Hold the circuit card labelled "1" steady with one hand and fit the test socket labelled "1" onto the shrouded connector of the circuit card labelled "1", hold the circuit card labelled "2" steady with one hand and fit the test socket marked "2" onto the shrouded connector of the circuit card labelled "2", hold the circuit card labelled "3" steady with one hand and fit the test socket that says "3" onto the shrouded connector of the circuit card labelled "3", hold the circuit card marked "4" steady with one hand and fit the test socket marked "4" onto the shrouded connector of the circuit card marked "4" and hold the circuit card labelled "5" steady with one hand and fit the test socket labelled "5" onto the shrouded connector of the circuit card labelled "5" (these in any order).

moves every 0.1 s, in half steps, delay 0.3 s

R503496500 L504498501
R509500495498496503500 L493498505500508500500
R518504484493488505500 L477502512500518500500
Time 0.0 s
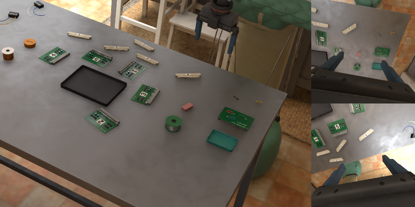C540 R463737691500600500416500554110e453700816 L565731603500600500584500446110e688692579

R528514471488480506500 L461508520499532502500
R537526460484472507500 L443516526499546502500
R543542453481468508500 L430526533500556500500
R547558448478464508500 L419536537499564502500e407526505
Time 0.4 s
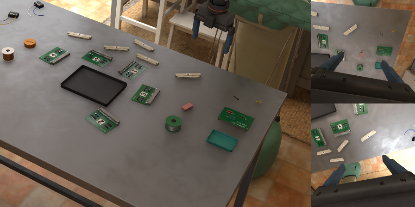C540 R467739688497600495411500546110e453700815 L560732606500600500576500435110e683693579

R547568448477466507500 L419544537499566502500e406526509
R546574452478468505500 L420550539499566502500e409532512
R541576458480470502500 L422556537500564503500e412540514
R537576463483474502500 L423560536500562503500e415542517
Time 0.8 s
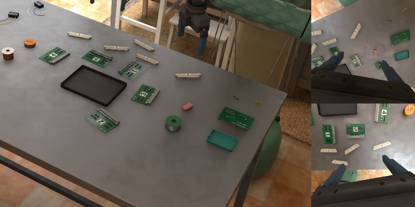C540 R476752676495598479402500522110e451703811 L543740613500600500538500408110e664697580

R529570470486480502500 L426568535499560502500e414542521
R522562479490484500500e497520482 L428572535499558502500
R514548488493490499500 L434574532500554503500
R509526492494496501500 L442568528500546503500
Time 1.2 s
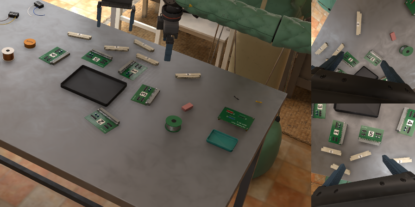C540 R483769668499594466400499503110e450708808 L525754621499600500491500400110e646705584

R507516498497498500500 L457570522500536503500
R504504498 L465562518500530503500
R503498500 L478544511499520502500
L488530508499512502500
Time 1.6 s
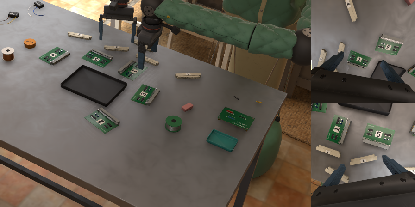C540 R485777666501593463400500497110e450710807 L512770627498600501456501410110e633714588

L496516505
L500506500500502500500
L501500498
hold
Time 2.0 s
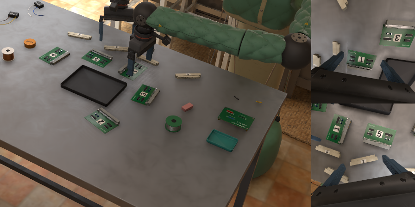C540 R485777666501593463400500497110e450710807 L508778629498600501447500415110e630719590

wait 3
L504494501
R506494499 L506492502
hold
L504496501
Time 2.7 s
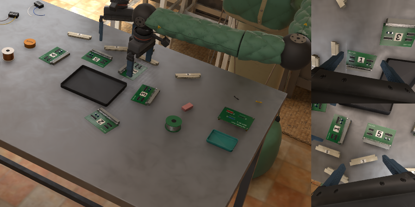C540 R485777666501593463400500497110e450710807 L508779629498600501447500415110e630719590

hold
hold
R502508501500498500500 L503508502
R502520501 L503520502e491512505
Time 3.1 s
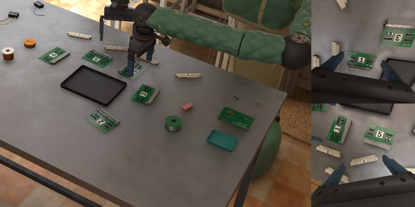C540 R485777666501593463400500497110e450710806 L508778629498600501447500415110e630719590

R502526501 L503526502
R503524500 L502524501
R504516501 L502518501
R504508501 L504508501
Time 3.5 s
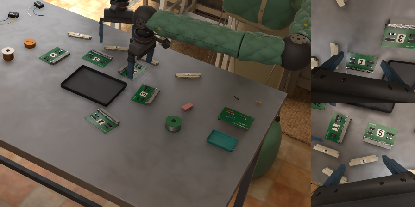C540 R485781666501593463400500497110e450711806 L508782629498600501447500415110e630720590

L504502501
hold
hold
hold
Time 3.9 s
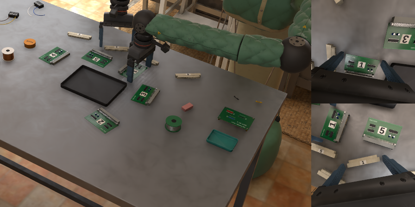C540 R485784665501593463400500497110e450712806 L508786629498600501447500415110e630722590

R502498501500500500470 L502496501499498502470
hold
L504496501500500500500
hold
hold
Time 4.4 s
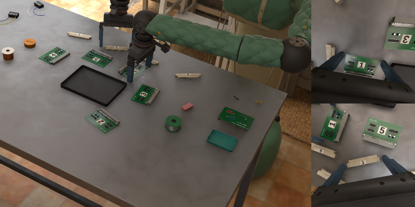C540 R485784666501593463400500497096e450712806 L508785630498600501447500415100e630722590

hold
R503486500
R502466501500502500500
R494448498499512502500
R484438495499528502500
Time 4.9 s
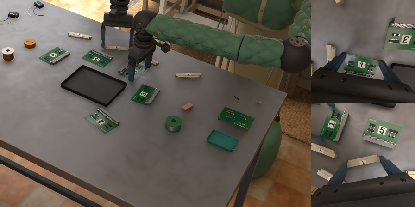C540 R485784666501593463400500497094e450712806 L508785629498600501447500415099e630722590

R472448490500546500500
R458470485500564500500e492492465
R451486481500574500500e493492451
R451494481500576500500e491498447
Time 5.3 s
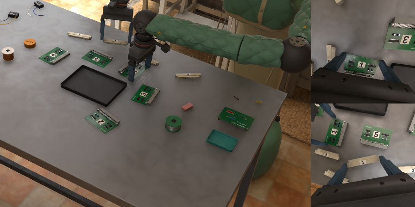C540 R482773665495593463401500512094e450710806 L508785629498600501447500415099e630722590

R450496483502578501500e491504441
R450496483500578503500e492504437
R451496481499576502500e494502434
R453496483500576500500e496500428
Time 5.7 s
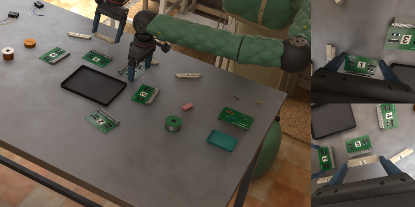C540 R471771661477593471423500563094e448708796 L508785629498600501447500415099e630722590

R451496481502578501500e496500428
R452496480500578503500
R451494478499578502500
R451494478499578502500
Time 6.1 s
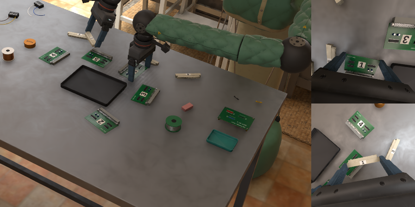C540 R459771657465593489471500596094e447708783 L508785629498600501447500415099e630722590

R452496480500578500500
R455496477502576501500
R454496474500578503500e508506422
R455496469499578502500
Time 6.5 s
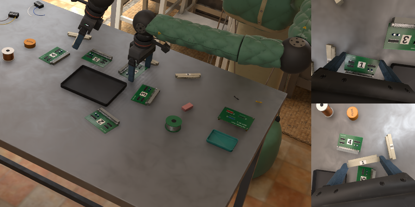C540 R448771652465593511530500595094e448709769 L508785629498600501447500415099e630722590

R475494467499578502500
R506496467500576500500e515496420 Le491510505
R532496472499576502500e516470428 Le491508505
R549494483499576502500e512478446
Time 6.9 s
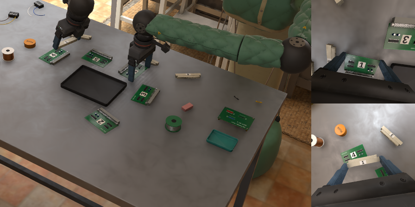C540 R437771645480593531584500554094e449710754 L508785629498600501447500415099e630722590

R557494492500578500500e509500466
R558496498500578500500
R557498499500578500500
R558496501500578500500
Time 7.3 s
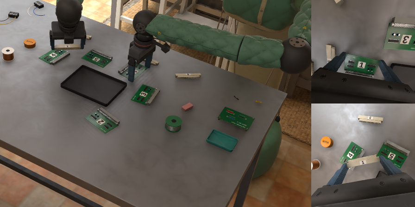C540 R445771640497593537600500506094e451705746 L508785629498600501447500415099e630721590

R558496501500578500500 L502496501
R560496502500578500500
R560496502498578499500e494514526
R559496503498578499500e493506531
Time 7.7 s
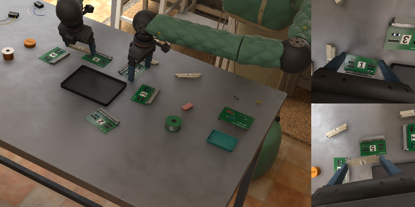C540 R457771640518593532586501449094e450708750 L508785629498600501447500415099e630722590

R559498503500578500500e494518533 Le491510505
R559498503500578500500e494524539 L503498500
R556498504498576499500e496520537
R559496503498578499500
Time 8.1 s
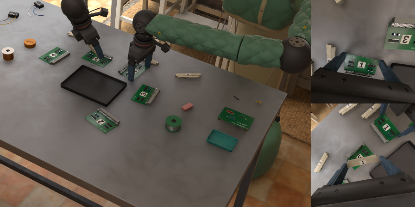C540 R471771640535593514535501406094e449710760 L508785630498600501447500415099e630722590

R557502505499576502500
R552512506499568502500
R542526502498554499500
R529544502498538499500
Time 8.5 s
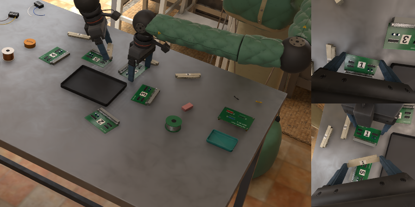C540 R483772641536593492477500403094e448711771 L508785629498600501447500415099e630721590

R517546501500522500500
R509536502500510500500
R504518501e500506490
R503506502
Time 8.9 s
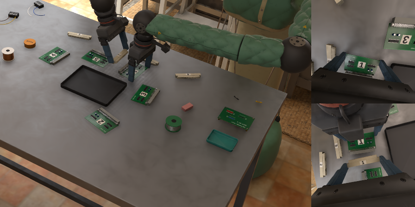C540 R489779641532593481449500414094e447715775 L508785629498600501447500415099e630721590

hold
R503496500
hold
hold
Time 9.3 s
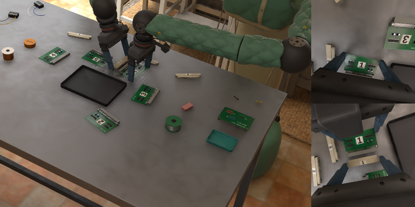C540 R490783641532593480447500415094e447715776 L508785629498600501447500415099e630722590

hold
R507498495505502509500
R510500490510502516500
R512500492
R508498496503500505500
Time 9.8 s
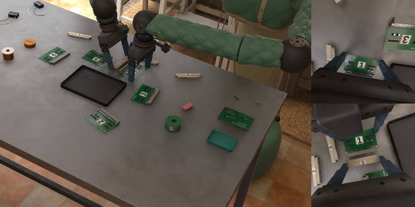C540 R490784641529594481447500415094e447714774 L508785629498600501447500415099e630722590

R506498499502500501500
R507498498 L502496501
R508498496 L500496503
R511498496498500499500 L499496504
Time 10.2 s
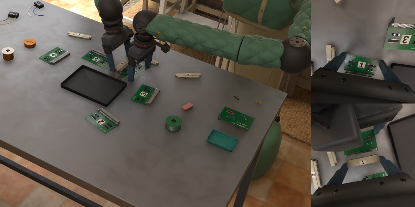C540 R491784639524596485447500415094e448713770 L508785629498600501447500415099e630722590

R512500494 L495498506
R512500494
R510498497 L498498506
R507498498 L502498504
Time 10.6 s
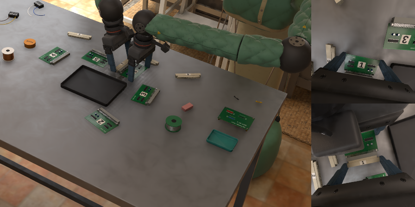C540 R492784639524596485447500415094e448713769 L508785629499600500447500415099e629721591

R506498499
R504498501500500500500
hold
hold
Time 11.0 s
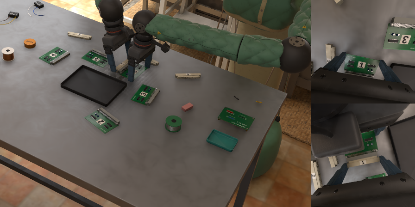C540 R492784639525596485447500415094e448713769 L508785629498600501447500415099e630722590

R506498499500500500516 L500496503502500501511
hold
hold
hold
R496496505505500509500 L510496497
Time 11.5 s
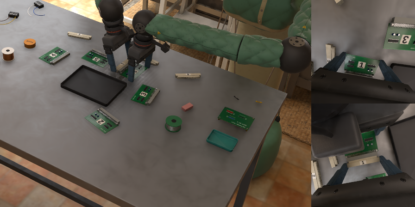C540 R492784639525596485447500415110e448713769 L508785630498600501447500415110e629722590

R486496512517500527500 L520496491500502500500
R483496512521500535500 L526494487
R487496510518500532500 L523494487
R491496508514500521500e506484461 L513496493e500508500
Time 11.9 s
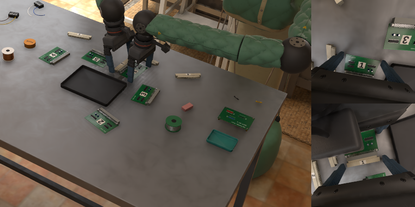C540 R490784640513599492447500415110e448712766 L510785628498600501447500415110e631722590

R495496506507500511500 L506496499e493500502
Le492502504
hold
hold
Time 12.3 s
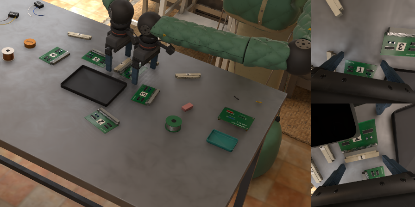C540 R488784642500600500447500415110e449707760 L512785627498600501447500415110e634721588

hold
R503496500500500500460 L503498500500500500460
R503496500500500500460 L503498500500500500460
R502496501500500500460 L503496502500500500460
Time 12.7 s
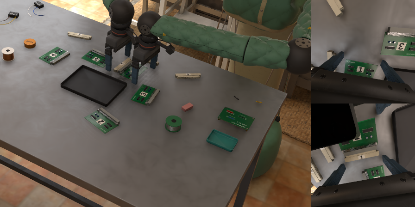C540 R488784642500600500447500415110e449707760 L512785627498600501447500415110e634721588

R503496502500500500469 L503496502500500500471
hold
hold
hold
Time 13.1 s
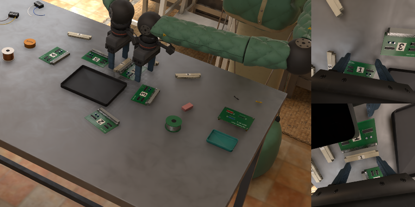C540 R488784642500600500447500415070e449707760 L513785627498600501447500415066e634721588

R505498497 L500500500
R508498496 L498504503
R512498494498500499500 L495502506
R512498494 L492498507500500503500
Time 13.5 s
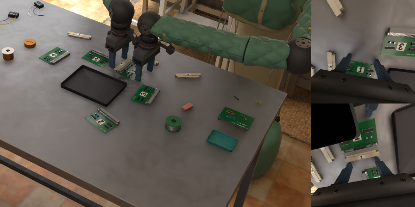C540 R488784641500600500447500415066e449707760 L512785627498600501447500415066e634721588

R516500493498500496500 L490498510502502504500
R523502488 L488498511503502505500
R527502486497498495500 L484498513502500507500
R530504485495498493500 L482498516504500508500
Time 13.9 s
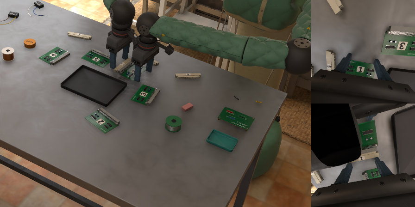C540 R489784641500600500447500415066e449707759 L512786627499600501447500415066e633722589

R528504487 L479500517
R530504485495500493500 L478500518
hold
L481500518
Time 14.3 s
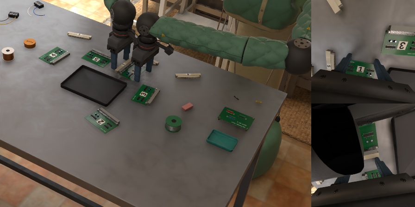C540 R490784640500600500447500415066e449708758 L512786627499600501447500415066e633722589

R523502490497500495500 L487498513504500508500
R514500496497500498500 L495498509503500505500
R508498499497500498500 L502496504502500504500
R503496502498500499500 L506494502
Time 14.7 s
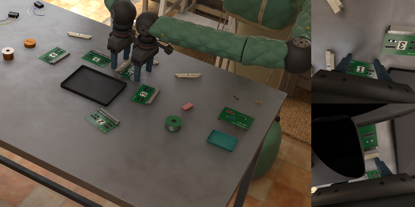C540 R490784640499600501447500415066e449707757 L512786627500600500447500415066e632722589

R500496503 L507492501
R500496503 L506492499500500503500
hold
hold
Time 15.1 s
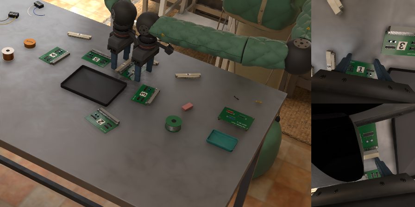C540 R490784640499600501447500415066e449707758 L512785627499600501447500415066e634722589

hold
L503498500
hold
hold
L502498501
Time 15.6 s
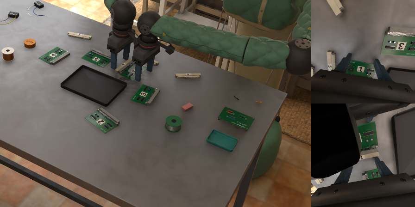C540 R490784640500600500447500415066e449707758 L512785627498600501447500415066e634722588

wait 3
R503476502500498500540 L504496501500500500540
R505456507500494500540 L504496501500500500540
R506442518498480499540 L502496501500500500540
R508440532498464496523 L502498501500500500527
R511458550499446494500e497490536
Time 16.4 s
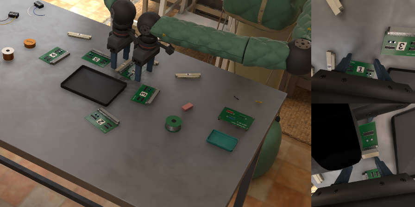C540 R490781641500600500448500415077e449706759 L512785627498600501447500415072e634722589

R513478564499430494500e495498547 Le489502504
R515492568499424494500e497506549
R516498569501424493500
R515498568502424494500
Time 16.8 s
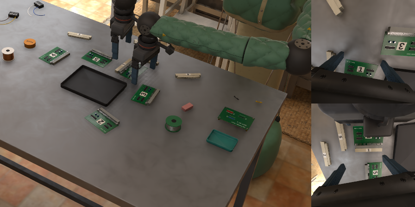C540 R491771649503600499478500402110e448703770 L512785627498600501447500415110e634721589

R514496565502424494500 L503492500
R518498568504422495500 L503476500500502500500
R518498571504422495500e501502537 L499456502500506500500
R516496569507422495500e501498534 L483440509500518500500
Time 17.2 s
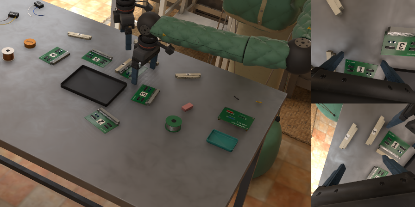C540 R494771664507600502536500407110e447705782 L512785627498600501447500415110e634721588

R518496568505424497500e502504530 L463436514500534500500
R518498568505424497500e503508528 L441456517500556500500
R519496566507422498500e502502527 L421474522500572500500
R520498567508422499500e502504527 L415494527500580500500
